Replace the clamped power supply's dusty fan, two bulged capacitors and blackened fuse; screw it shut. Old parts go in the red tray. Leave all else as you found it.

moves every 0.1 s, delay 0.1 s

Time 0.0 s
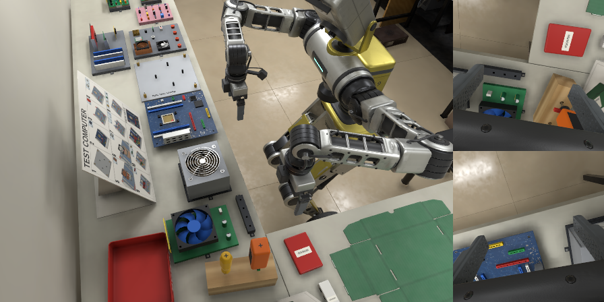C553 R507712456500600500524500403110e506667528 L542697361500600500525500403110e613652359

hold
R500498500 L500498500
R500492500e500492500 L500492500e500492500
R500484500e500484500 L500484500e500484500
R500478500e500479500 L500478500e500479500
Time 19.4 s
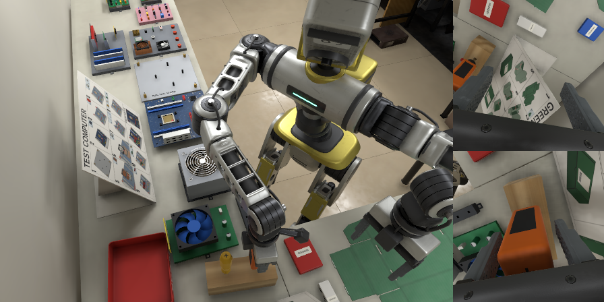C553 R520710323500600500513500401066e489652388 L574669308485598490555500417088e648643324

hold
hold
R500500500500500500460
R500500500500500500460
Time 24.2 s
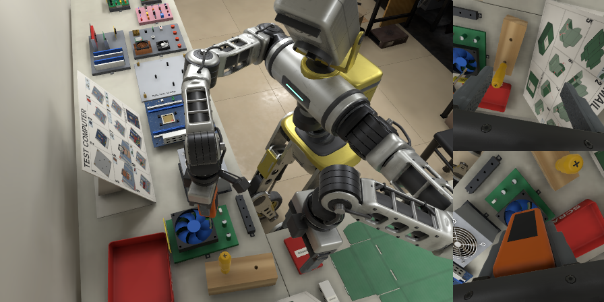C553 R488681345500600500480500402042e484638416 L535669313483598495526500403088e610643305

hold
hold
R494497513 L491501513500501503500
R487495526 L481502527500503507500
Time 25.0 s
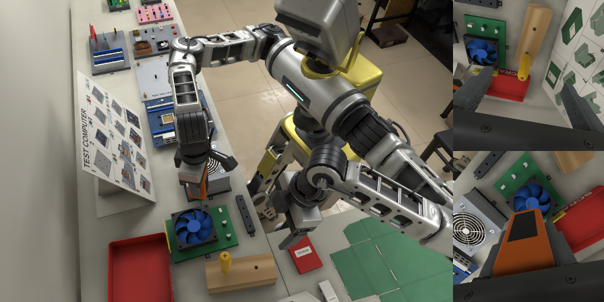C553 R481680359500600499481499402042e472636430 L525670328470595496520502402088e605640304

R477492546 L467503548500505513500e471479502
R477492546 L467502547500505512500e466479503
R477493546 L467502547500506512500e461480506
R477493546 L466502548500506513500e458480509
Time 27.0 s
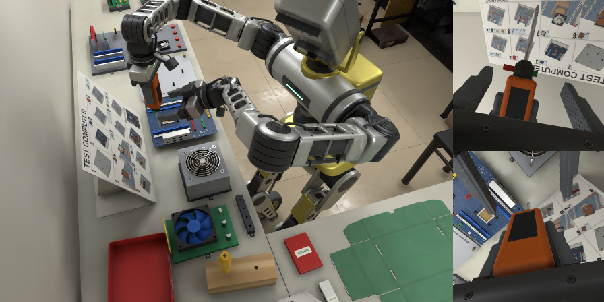C553 R446670426500600500481500402042e462636493 L452678423411543517482501402088e522630349

L482508502
hold
hold
L500499499500500501469
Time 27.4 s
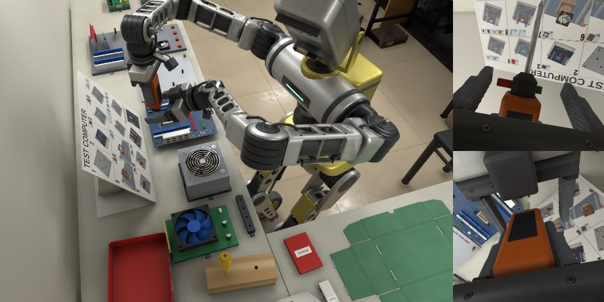C553 R446670426500600500481500402042e462636493 L443682425411543517481500402088e519635353

hold
hold
hold
hold
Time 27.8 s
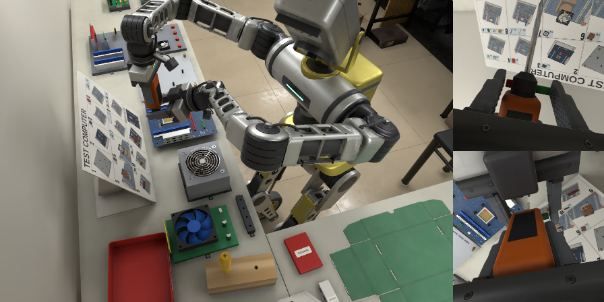C553 R446670425500600500481500402042e462636493 L443681425411542517481500402057e519635352

hold
hold
hold
R501498499
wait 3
L510495498500500500523
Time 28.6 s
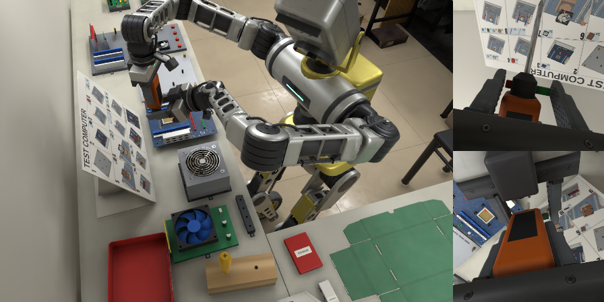C553 R446670425500600500481500402042e462636492 L443681424411542517481500402057e519635352

L521490495e507488491
L533485489500500499500e513481484
L538485482500500497500e518479476
L533491468499500494500e523483467
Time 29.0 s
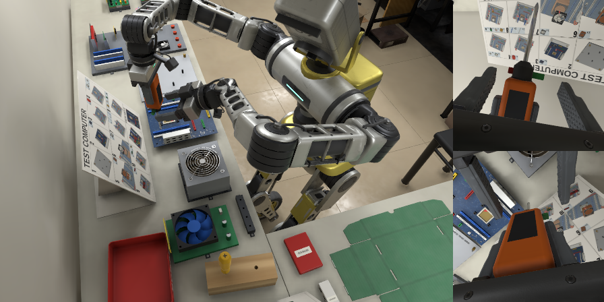C553 R446670425500600500481500402042e462636492 L454677421411543517481500402080e522630348

R500499500 L524498455498501492500e530486459
L519503449498501491500e534491457
R502500500 L517504448498501490500e538491460
R515503500 L517505448497501490500e541491464
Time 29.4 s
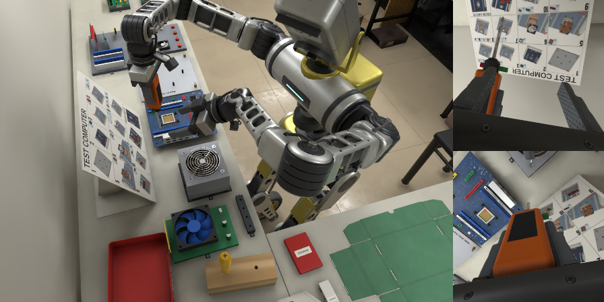C553 R446670425500600500481500402042e462636492 L464676405416552517480500402080e534624332

R530506500 L517504448497501490500e543492468
R543509499 L518504448498501490500e544494472
R550511499 L517504448498501490500
R553512500 L517504448497501490500
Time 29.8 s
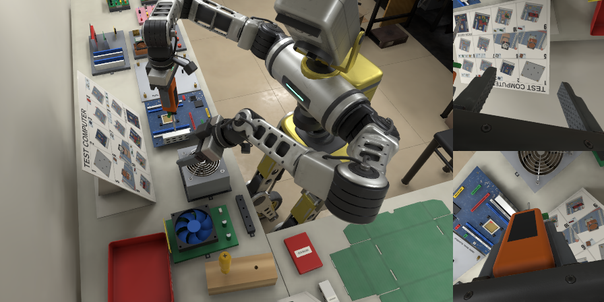C553 R461674425499600500482500402042e463637495 L472678380426565516478500402080e553621318

R553512500 L516504450497501490500
R552513499e499495494 L514503457498501491500
R547515499e499493491 L511503467498501493500
R531518499 L507502482
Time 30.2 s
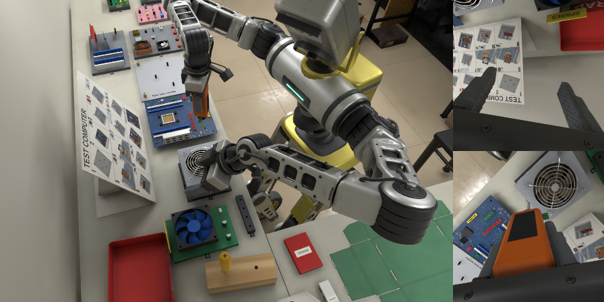C553 R483680425499600500482500402042e463636494 L479679360436575516477500403080e570623310

R514519500
R503513500 L500500500
hold
hold
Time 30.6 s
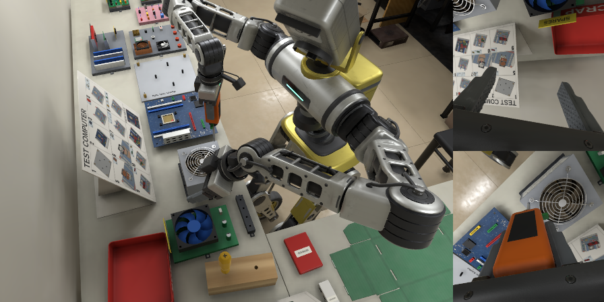C553 R489687426500600500481500402042e462637492 L480680357437576515476500403080e573624309

hold
R499502498
R499505495
R499507495
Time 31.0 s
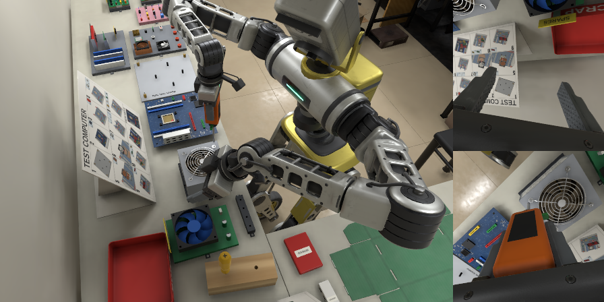C553 R488687425500600500481500402042e462637492 L480679357437576515476500403080e573624309

R499507496
R500509499
R500509500
R500508500
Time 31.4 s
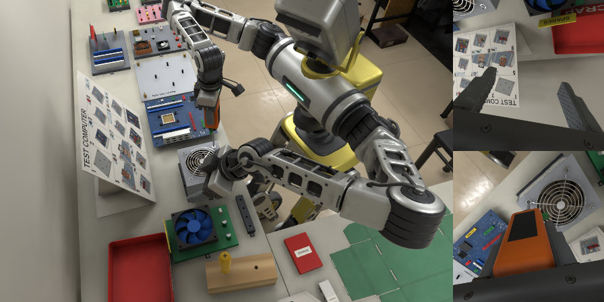C553 R488690424500600500481500402042e461638490 L480679357437576515476500403080e573624309

hold
hold
hold
hold
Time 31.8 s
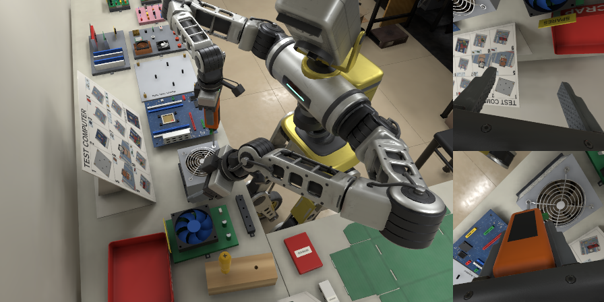C553 R488690424500600500481500402042e461638490 L481679357437576515476500403080e573624309

hold
hold
R500508500
hold
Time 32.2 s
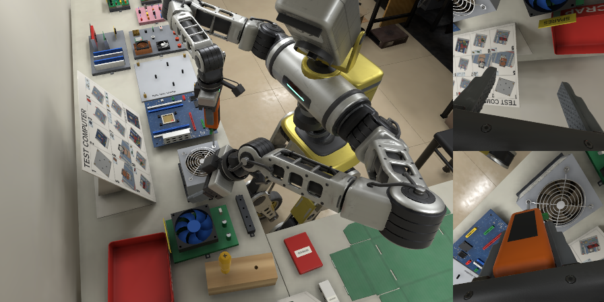C553 R488690424499600500481500402042e461638490 L481679357437576515476500403080e573624309

R500508500
hold
R499508500
hold
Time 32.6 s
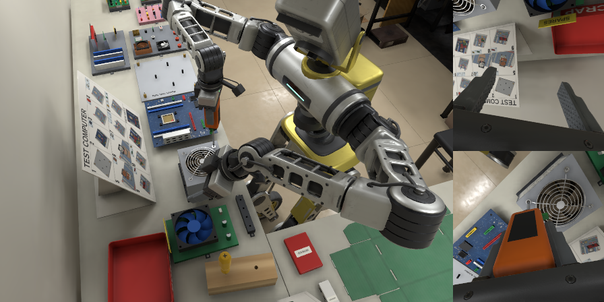C553 R488690424499600501481500402042e461638490 L481679357437576515476500403080e573624309

hold
R500508500
hold
R500508500
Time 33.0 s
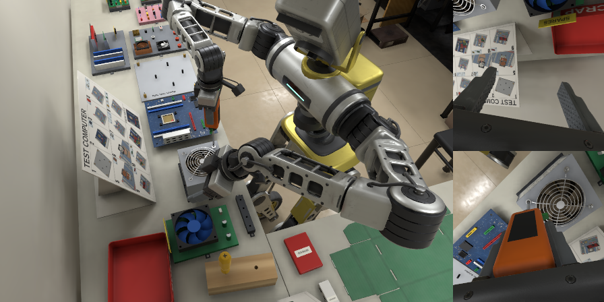C553 R488690424499600501481501402042e461638490 L481679357437576515476500403080e573624309

hold
hold
hold
hold
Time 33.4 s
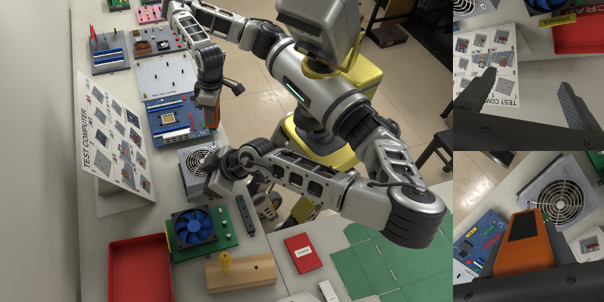C553 R488690423499600501481500402042e461638490 L481679357437576515476500403080e573624309

hold
hold
hold
R500496500
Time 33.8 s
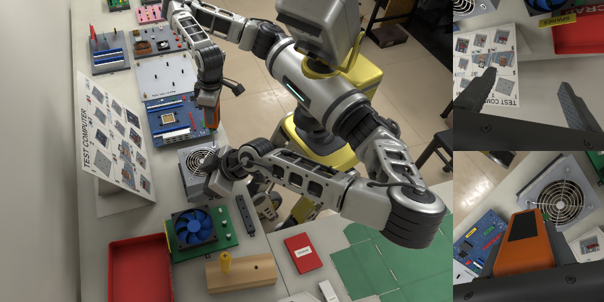C553 R488690424499600501481500402042e461638490 L481679357437576515476500403080e573624309

R500486498
R504485485
R509491470e496486466
R512497457e496486452
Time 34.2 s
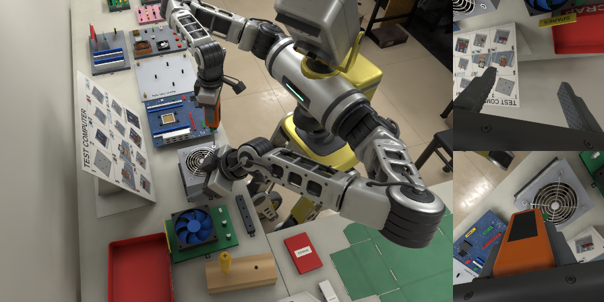C553 R490686419500600500481500402042e461636487 L480679357437576515476500403080e573624309

R513498451
R512501458
R509503469
R505503484
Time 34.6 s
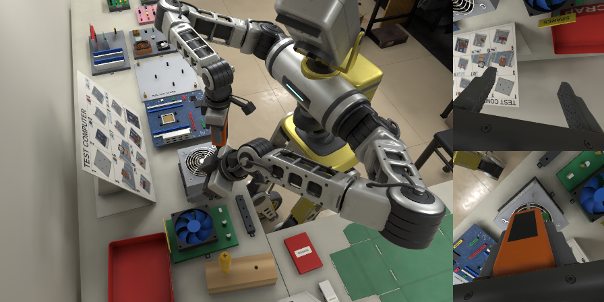C553 R495686401500600501482501402042e460632466 L480679357437576515476500403080e573624309

hold
R500499500
hold
R500500500
R500503500
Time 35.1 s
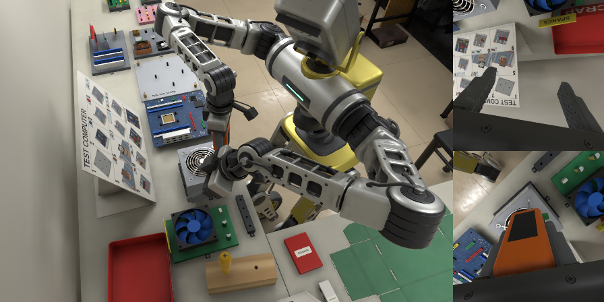C553 R496686398500600500481500402042e461632461 L480679357437576515476500403080e573624309

R500506501
R500508501
R500509500
R500509500
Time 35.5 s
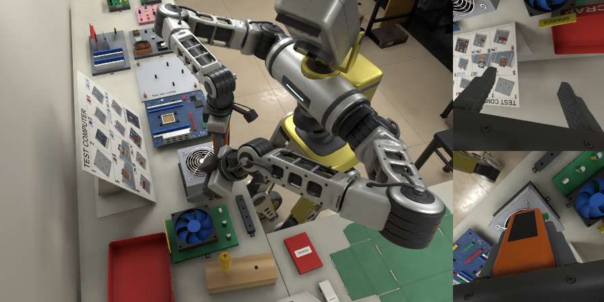C553 R496689399500600500481500402042e460634461 L480679357437576515476500403080e573624309

R500508500
R500508500
hold
R499508500499499499500
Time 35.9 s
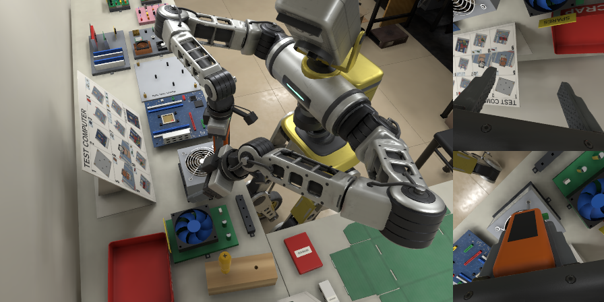C553 R496690399500600500481500402042e460634461 L481679357437576515476500403080e573624309

hold
hold
R500508500500500500500
hold
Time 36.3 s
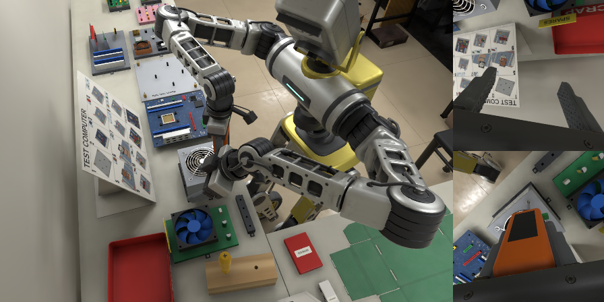C553 R496690399501600500482500402042e460635461 L481679357437576515476500403080e573624309

R500508500
hold
hold
hold
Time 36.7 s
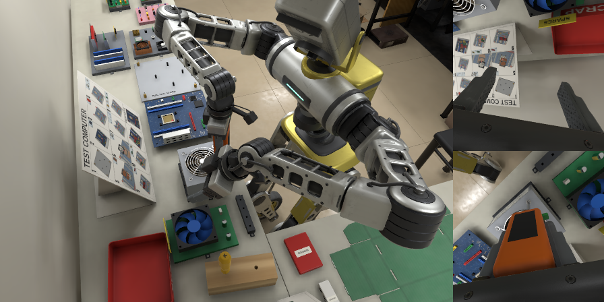C553 R496690399500600500482500402042e460635461 L481679357437576515476500403080e573624309

R500508500
hold
hold
hold
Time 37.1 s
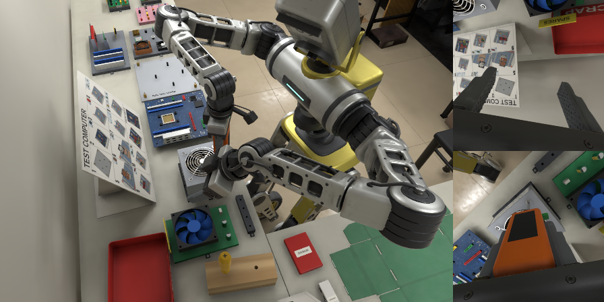C553 R496690399500600500482500402042e460634461 L481679357437576515476500403080e573624309

R499508500
hold
hold
hold
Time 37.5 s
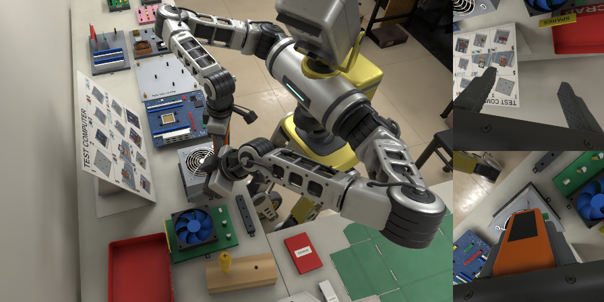C553 R496690399500600500482500402042e460634461 L481679357437576515476500403080e573624309

hold
hold
R500509500
hold
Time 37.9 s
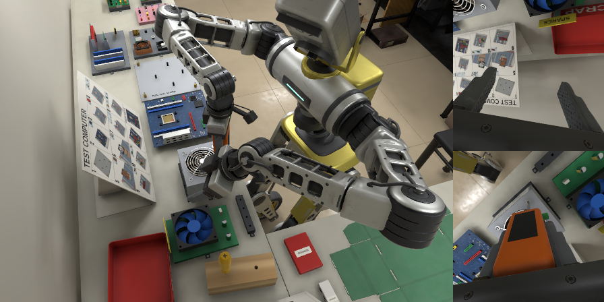C553 R496690399500600500482500402042e460634461 L481679357437576515476500403080e573624309

hold
hold
R500497500
R497486500
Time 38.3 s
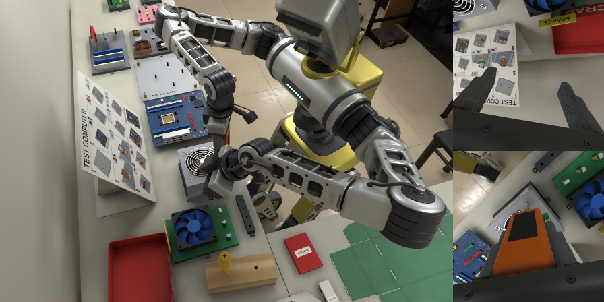C553 R496690399500600500482500402042e460634461 L481679357437576515476500403080e573624309

R484484496e502493504
R470491491e500498505
R458497488e498504504
R452499486e498506500
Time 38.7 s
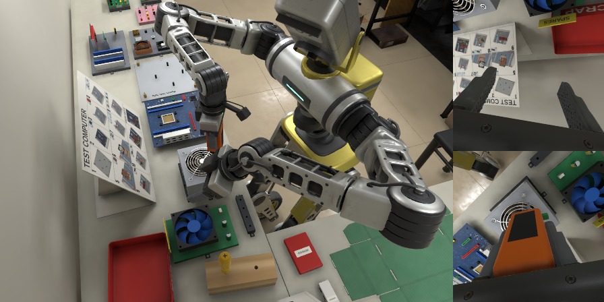C553 R489685397501600500482500402042e460633463 L480679357437576515476500403080e573624309

R458501488
R470504492
R484503495
R495500498
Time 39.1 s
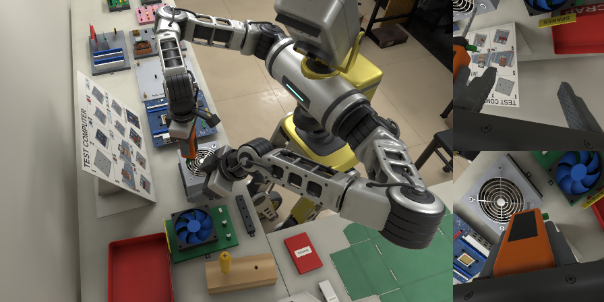C553 R472686392501600500482500402042e459636462 L480679357437576515476500403080e573624309

R500499500
hold
R500500500
R501504500
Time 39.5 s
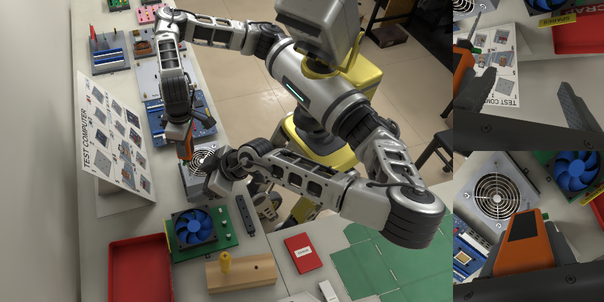C553 R470687391500600500482500402042e459636462 L480679357437576515476500403080e573624309

R501509500
R501513500
R500513500
R500508500
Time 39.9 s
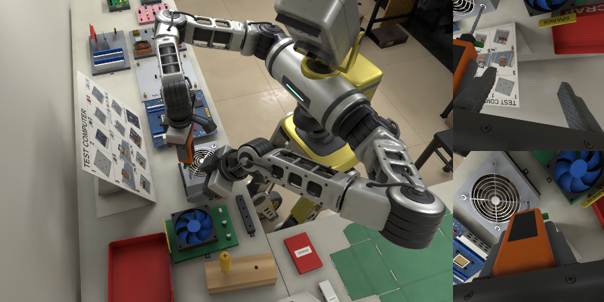C553 R471690391500600500482500402042e459638462 L480679357437576515476500403080e573624309

R500508500500500500500
hold
hold
hold
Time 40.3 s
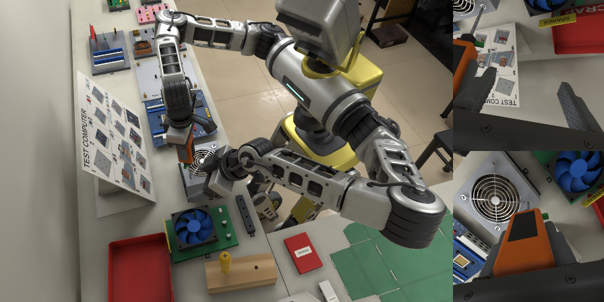C553 R471690391500600500482500402042e459638462 L481679357437576515476500403080e573624309

hold
R500508500
hold
hold
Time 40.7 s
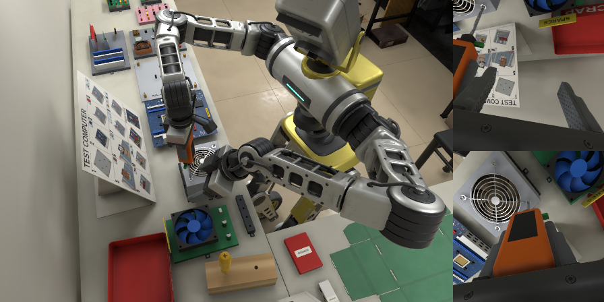C553 R471690391500600500482500402042e459638462 L481679357437576515476500403080e573624309

hold
hold
hold
hold
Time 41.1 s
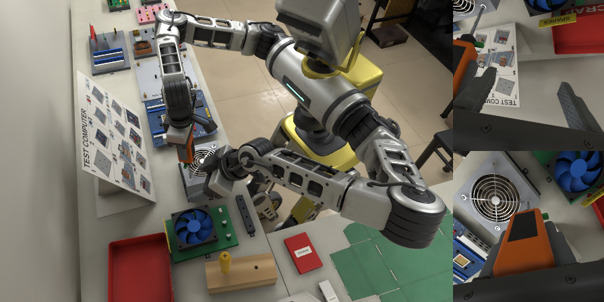C553 R471690391500600500482500402042e459638462 L481679357437576515476500403080e573624309

hold
R500509500
hold
hold
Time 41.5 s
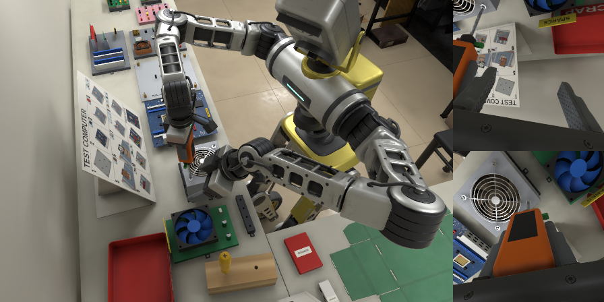C553 R471690391500600500482500402042e459638462 L481679357437576515476500403080e573624309

R499509500
hold
hold
hold
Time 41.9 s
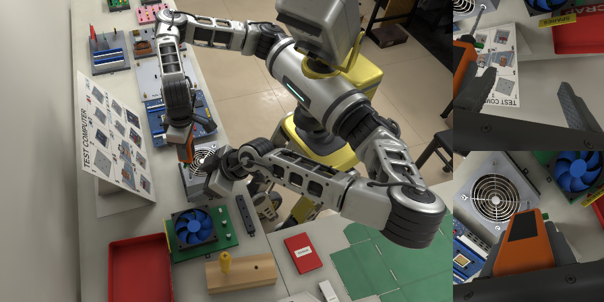C553 R471690391500600500482500402042e459638462 L481679357437576515476500403080e573624309

hold
R500497500
R499487503
R496485515
